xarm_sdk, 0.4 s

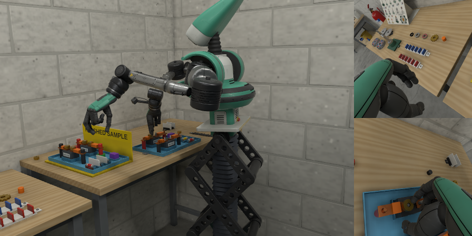R 363 -4 90, -5 9 -99, 56 -82 -10, 23, tips 15 21 124, 15 73 125, 6 44 74, -10 40 66, -21 39 59. L 313 499 224, 0 0 -100, -71 -71 0, 36, tips 15 -21 125, 23 -72 126, 7 -72 126, -10 -40 66, -22 -39 59. Base. Camera -406 1478 502, 38 -90 -20, -92 -38 -3
right.set_servo_cartesian([362.7, -4.2, 89.7, -174.1, -0.8, 34.5])
right.set_gripper_position(201)
right.move_thumb(14.6, 20.8, 124.2)
right.move_index(15.2, 73.5, 125.3)
right.move_middle(6.4, 43.5, 73.9)
right.move_ring(-9.7, 40.1, 66.2)
right.move_little(-21.1, 39.1, 59.4)
left.set_servo_cartesian([312.8, 499.2, 223.9, 179.8, 0.1, -45.1])
left.set_gripper_position(319)
left.move_thumb(14.8, -21.2, 124.6)
left.move_index(23.5, -72.0, 125.6)
left.move_middle(6.6, -72.4, 125.8)
left.move_ring(-9.9, -40.4, 65.8)
left.move_little(-21.6, -39.0, 59.4)
base.move(0.0, 0.0, 0.0)

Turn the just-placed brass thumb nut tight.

right.set_servo_cartesian([362.2, -9.2, 93.1, -173.9, -0.3, 70.6])
right.set_gripper_position(194)
right.move_thumb(14.7, 20.9, 124.2)
right.move_index(15.0, 72.3, 124.9)
right.move_middle(6.4, 43.5, 74.0)
right.move_ring(-9.7, 40.2, 66.2)
right.move_little(-21.4, 39.6, 59.0)
left.set_servo_cartesian([312.4, 499.1, 223.4, 179.8, 0.1, -45.1])
left.set_gripper_position(318)
left.move_thumb(15.0, -20.9, 124.6)
left.move_index(23.4, -72.0, 125.6)
left.move_middle(6.6, -72.8, 125.8)
left.move_ring(-10.0, -40.1, 65.2)
left.move_little(-21.6, -39.1, 59.6)
base.move(0.0, 0.1, 0.0)
